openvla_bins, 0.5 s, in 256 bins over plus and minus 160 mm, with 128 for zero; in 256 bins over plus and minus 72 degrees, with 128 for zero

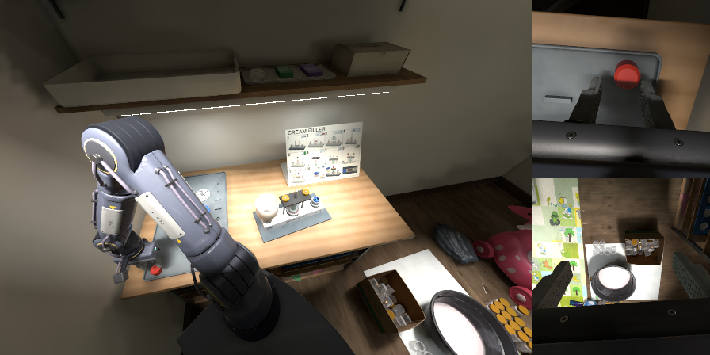R 494 317 262, 0 68 73, -32 -69 64, 110. L -410 314 636, 2 72 69, -99 13 -11, 41. Base. Head 43 47. Camera 749, 0 -68 -73

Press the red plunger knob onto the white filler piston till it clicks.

128 128 128 128 128 128 255 123 134 130 128 127 127 94 128 128 128 128 128
